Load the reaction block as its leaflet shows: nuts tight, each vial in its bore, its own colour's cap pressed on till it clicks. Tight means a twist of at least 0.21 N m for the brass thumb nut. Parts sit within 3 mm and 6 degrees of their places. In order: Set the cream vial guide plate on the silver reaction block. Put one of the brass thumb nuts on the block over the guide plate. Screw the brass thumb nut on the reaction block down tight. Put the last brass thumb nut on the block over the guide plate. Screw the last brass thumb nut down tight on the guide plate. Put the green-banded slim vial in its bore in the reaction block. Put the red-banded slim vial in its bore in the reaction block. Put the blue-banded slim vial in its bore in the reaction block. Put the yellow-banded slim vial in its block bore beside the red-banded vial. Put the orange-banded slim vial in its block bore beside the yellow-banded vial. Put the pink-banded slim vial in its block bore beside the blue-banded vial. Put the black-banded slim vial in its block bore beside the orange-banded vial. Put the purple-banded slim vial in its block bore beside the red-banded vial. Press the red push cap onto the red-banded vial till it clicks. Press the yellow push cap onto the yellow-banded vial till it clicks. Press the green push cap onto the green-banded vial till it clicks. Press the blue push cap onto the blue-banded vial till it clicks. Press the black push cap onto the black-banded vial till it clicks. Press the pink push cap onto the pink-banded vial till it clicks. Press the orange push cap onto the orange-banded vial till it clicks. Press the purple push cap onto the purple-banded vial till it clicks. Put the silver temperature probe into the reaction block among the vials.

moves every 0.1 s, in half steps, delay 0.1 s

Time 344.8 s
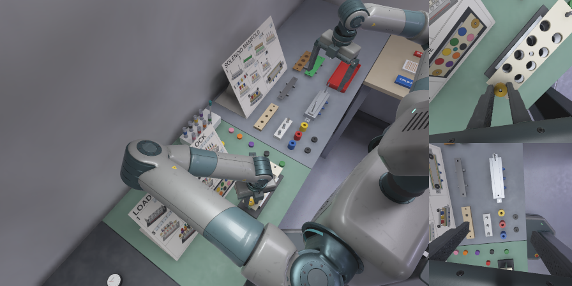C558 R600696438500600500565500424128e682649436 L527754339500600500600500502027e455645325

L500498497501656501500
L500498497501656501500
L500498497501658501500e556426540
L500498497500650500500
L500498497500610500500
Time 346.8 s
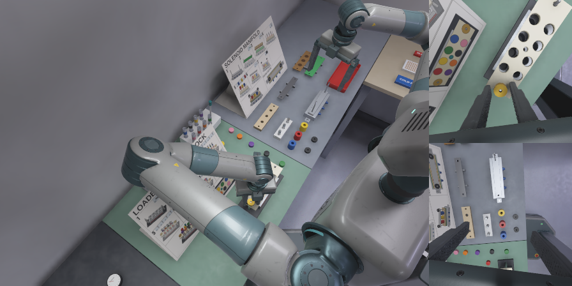C558 R600696438500600500565500424128e682649436 L527754339499600500596501527039e454649324

L500498497501346499500
L500498497501346499500e478558468
L500498497501348499500
L500500497501348501500
L500500497501346501500e488562475
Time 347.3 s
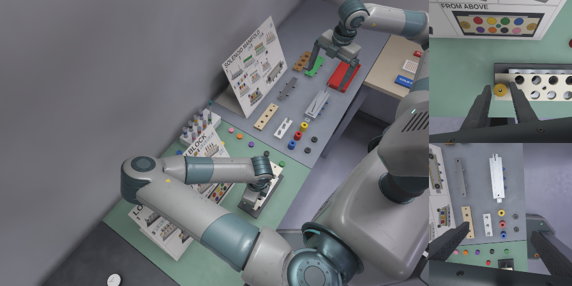C558 R600696438500600500565500424128e682649436 L527754339500600500527500596039e449661318

L500500497501346501500
L500500497501346501500
L500500497501346499500e494558472
L500500497501346499500
L500498497501346499500
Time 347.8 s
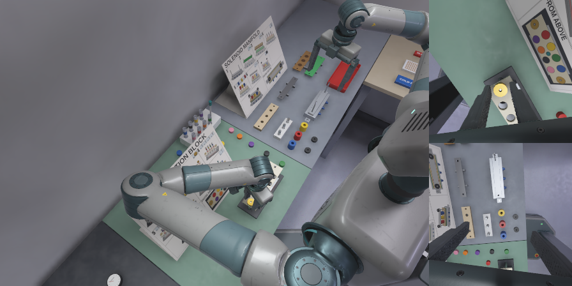C558 R600696438500600500565500424128e682650436 L527754339500600500431500572039e448673313

L500498497500348500500
L500498497501348501500e504558479
L500500497501346501500
L500500497501346501500
L500500497500346500500e510558479
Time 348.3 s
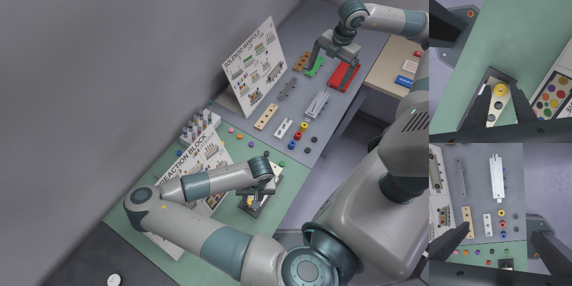C558 R600696438500600500565500424128e682649436 L527754339500600500402500478039e449685308

L500500497500346500500
L500500497500346500500
L500500497500354500500e515554481
L500498497501392501500
L500498497
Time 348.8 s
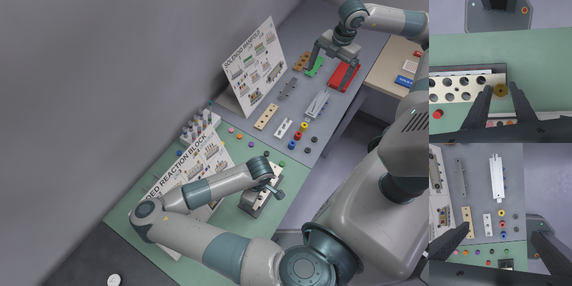C558 R600696438500600500565500424128e682650436 L527754339500600500463500407039e451696304

hold
hold
L500500497500498500500
hold
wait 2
L500498497500488500500
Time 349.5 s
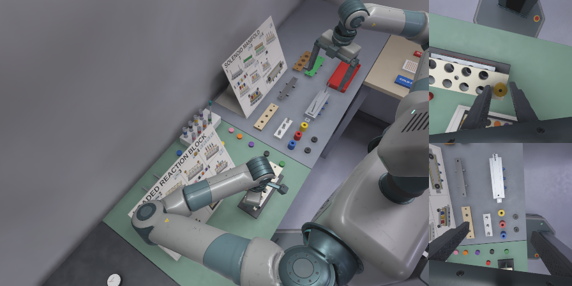C558 R600696438500600500565500424128e682650436 L527754338500600500474500403039e451697304

L500500497500480500462
L500500497500480500500
hold
L500500497500494500500
L500500497500504500500
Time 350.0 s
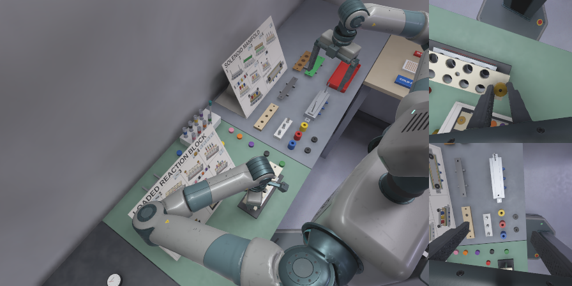C558 R600696438500600500565500424128e682650436 L527754339500600500483500401027e452698303

L500500497500542500500
L500500497500586500500
L500500497500622500500e486450517
L500500497500640500500
L500500497500646500500
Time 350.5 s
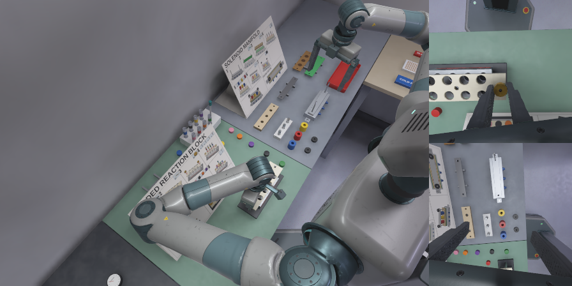C558 R600696438500600500565500424128e682650436 L527754339500600500436500423027e450692306

L500500497500648500500e490440521
L500500497500648500500
L500500497500648500500
L500500497500648500500e495440523
L500500497500648500500
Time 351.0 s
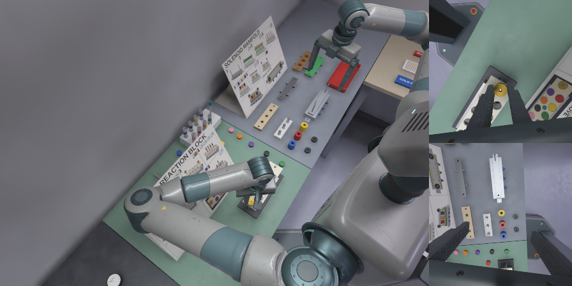C558 R600696438500600500565500424128e682649436 L527754339500600500401500512027e448682309

L500500497500648500500
L500500497500648500500e499436524
L500500497500650500500
L500500497500650500500
L500500497500648500500
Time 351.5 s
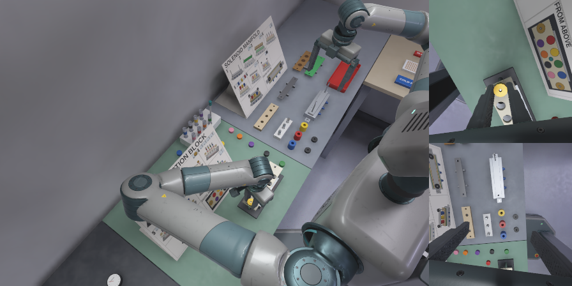C558 R600696438500600500565500424128e682649436 L527754339500600500456500590027e448670314

L500500497500648500500e510440527
L500500497500648500500
L500500497500648500500
L500500497500648500500e516436529
L500500497500648500500
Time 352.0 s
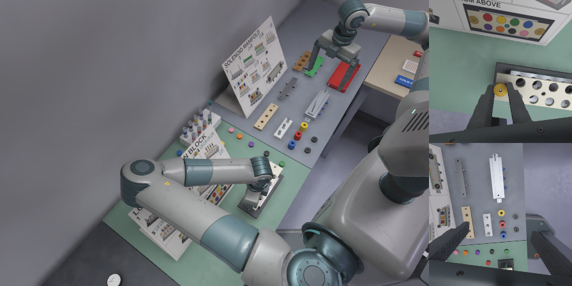C558 R600696438500600500565500424128e682649436 L527754339500600500551500586027e450658319

L500500497500650500500
L500500497500650500500e523434531
L500498497500650500500
L500498497500648500500
L500498497500648500500e533434532
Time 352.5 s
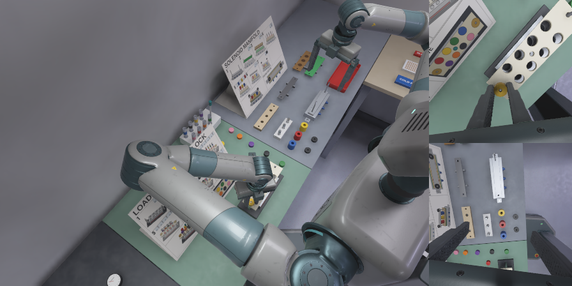C558 R600696438500600500565500424128e682649436 L527754338500600500600500504027e454646325

L500498497500648500500
L500498497500648500500e542430535
L500498497500648500500
L500498497500648500500e553428537
L500498497500642500500
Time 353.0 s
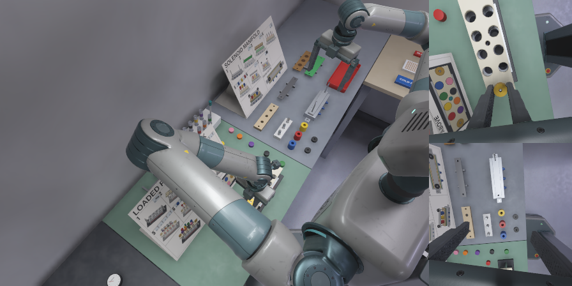C558 R600696438500600500565500424128e682649436 L527754338500600500558500419027e462633331

L500498497500604500500
L500498497500562500514
L500498497500526500512
hold
hold
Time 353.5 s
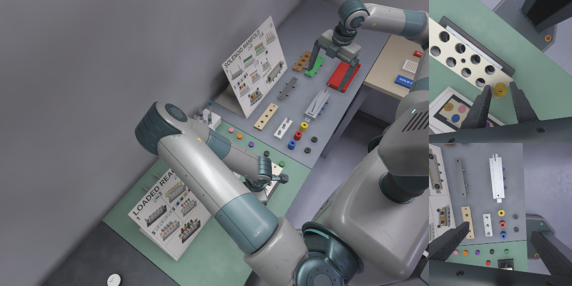C558 R600696438500600500565500424128e682649436 L527754339500600500516500401039e467627335

L500500497500494500500
L500500497500456500500
L500500497500412500500e466540478
L500498497501376501500
L500498497501360501500
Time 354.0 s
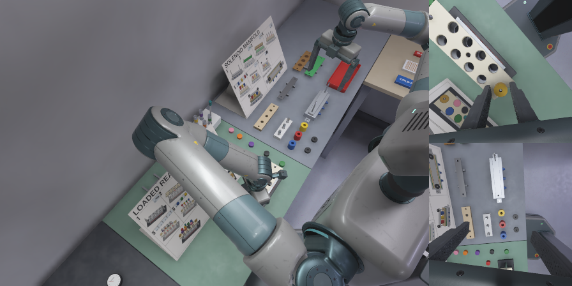C558 R600696438500600500565500424128e682649436 L528754339500600500548500412039e463632332

L500498497501352501500e453570465
L500500497500350500500
L500500497500350500500e461568465
L500500497500350500500
L500500497501350501500e470560471
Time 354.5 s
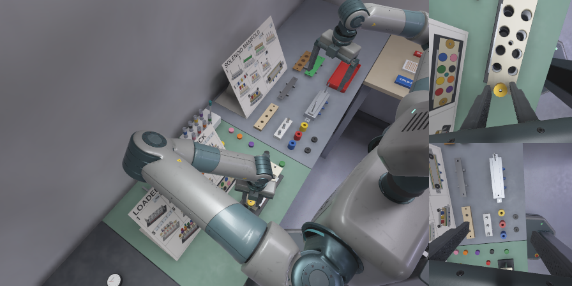C558 R600696438500600500565500424128e682649436 L527754339500600499600500493039e455645325

L500500497501350501500
L500500497501350501500
L501500496500350500500e475564468
L500500494500350500500
L500500497500350500500e485560472
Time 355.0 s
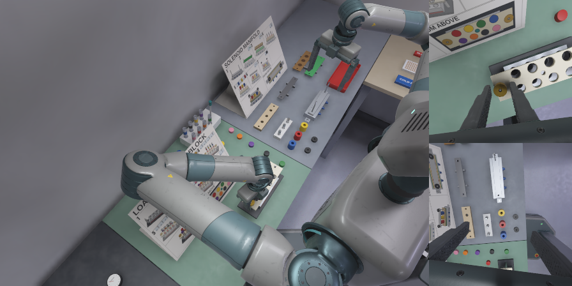C558 R600695438500600500565500424128e682649436 L528754339500600499560501580039e450658320

L500500497501350501500
L500498497501350501500
L500498497501350501500e490558473
L500498497501350501500
L500500497501350501500e495558476
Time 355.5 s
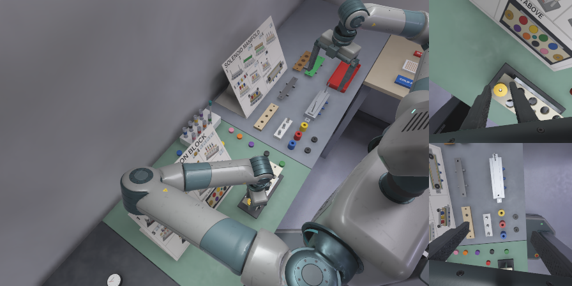C558 R600696438500600500565500424128e682649436 L527754338500600500464500593039e448669315

L500500497501350501500
L500500497500348500500e500558475
L500500497500348500500
L500500497500350500500
L500500497501350501500e505558477
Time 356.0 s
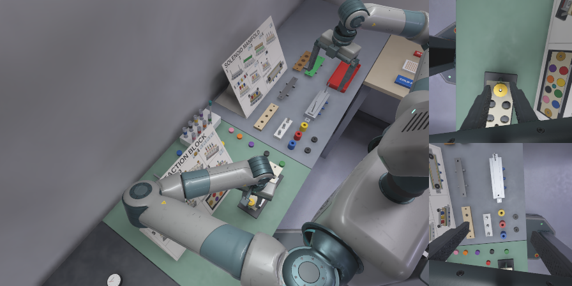C558 R600696438500600500565500424128e682649436 L527754339500600499402500519039e448681310

L500498497501350501500
L500498497501356501500e508552480
L500498497501394501500
hold
L500500497500474500500
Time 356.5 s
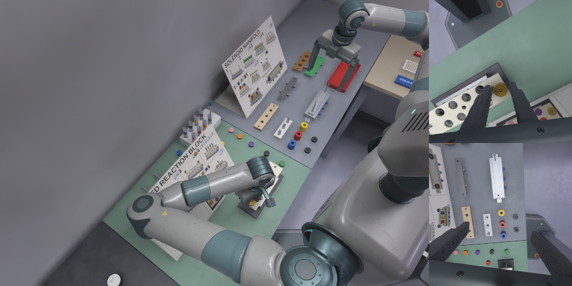C558 R600696438500600500565500424128e682649436 L527754338500600500420500440039e449690306

hold
hold
hold
L500498497501490501500
L500500497501480501461
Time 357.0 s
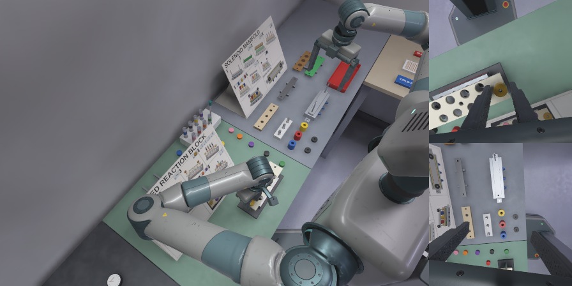C558 R600696438500600500565500424128e682649436 L527754338500600500423500437039e449691306

hold
L500500497500488500500
hold
L500500497500504500500
L500500497500542500500
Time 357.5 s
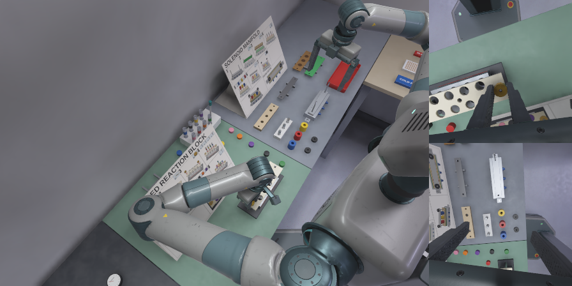C558 R600696438500600500565500424128e682649436 L527754338500600500428500431027e450692306

L500500497500584500500e492460514
L500500497500620500500
L500500497500636500500
L500500497500642500500
L500500497500644500500e495440523
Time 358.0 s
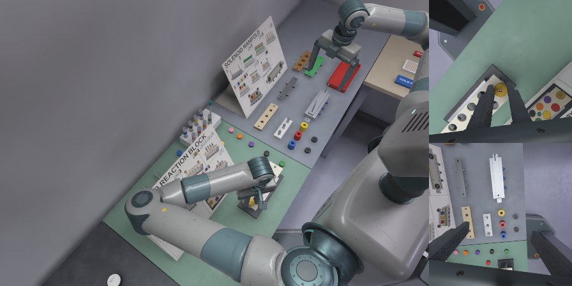C558 R600696438500600500565500424128e682649436 L527754338500600500400500494027e448684309

L500500497500644500500
L500500497500644500500
L500500497500644500500
L500500497500646500500e505444524
L500500497500646500500
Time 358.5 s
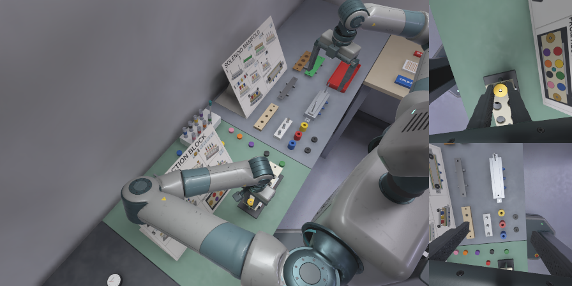C558 R600696438500600500565500424128e682649436 L527754338500600500439500579027e448673313

L500500497500646500500e509436528
L500500497500644500500
L500500497500644500500
L500500497500644500500e513440527
L500500497500644500500
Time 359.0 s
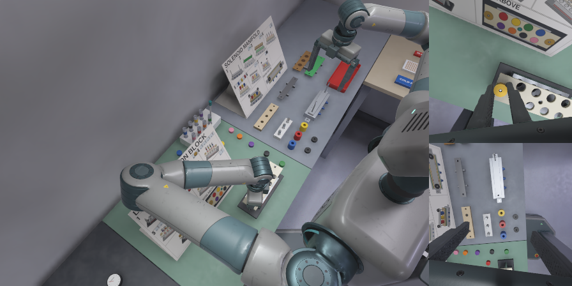C558 R600696438500600500565500424128e682649436 L527754339500600500530500595027e449661318

L500500497500646500500
L500500497500646500500e522440529
L500500497500646500500
L500500497500644500500e527434532
L500500497501644501500
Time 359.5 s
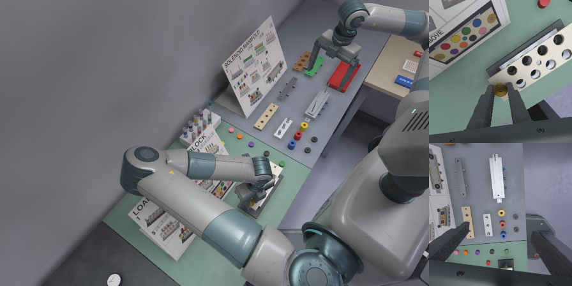C558 R600696438500600500565500424128e682649436 L527754339500600500596500528027e453649323

L500500497501644501500
L500498497501646501500e534432533
L500498497500646500500
L500498497500646500500
L500498497500638500500e551434536
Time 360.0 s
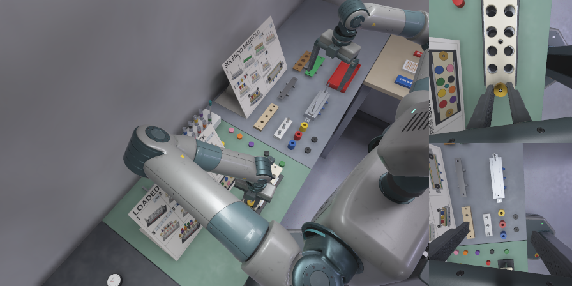C558 R600696438500600500565500424128e682649436 L527754339500600500578500437027e459637329

L500498497501602501500
hold
L500498497501528501500
hold
hold
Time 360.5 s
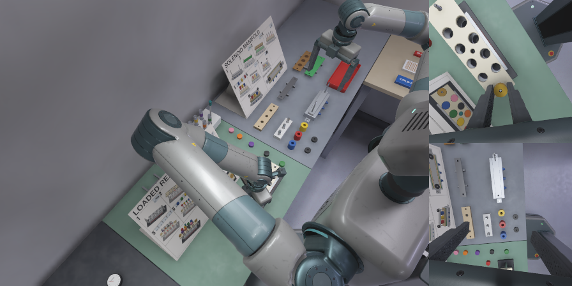C558 R600696438500600500565500424128e682649436 L528754339500600500543500410027e464631333

hold
hold
L500498497500500500514
L500498497500500500511
hold
hold
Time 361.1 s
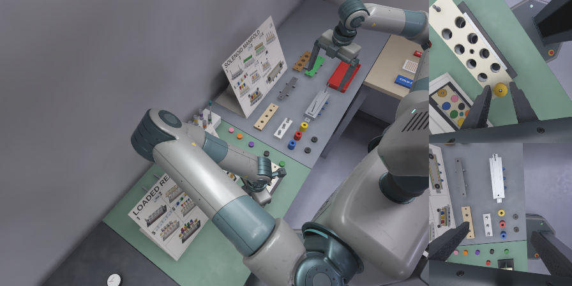C558 R600696438500600500565500424128e682649436 L527754339500600500543500410038e464631333

L500484497
L500454497
L506436506500492500500
L517438520501478499500
L529456534501464499500
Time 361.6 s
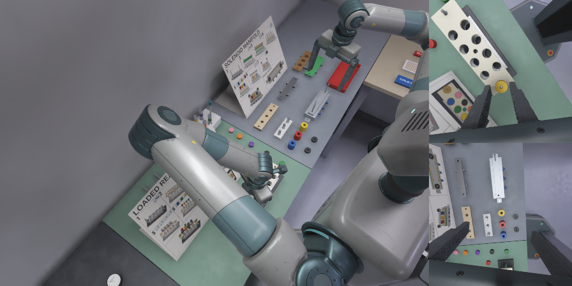C558 R600696438500600500565500424128e682649436 L528747340500600500546500411038e465623331

L536476543501454496500
L539490549501448496500e517508522
L540498553504446496500e520516528
L542498552504446496504
L542498552504446496500
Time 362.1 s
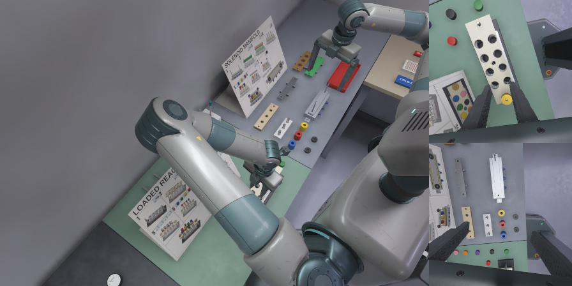C558 R600696438500600500565500424128e682649436 L535744349502600502572500431038e469624335

L540498553503446497500
L539500552504446499500
L539500552504446499505
L539500552506446497500
L539498552506446497497
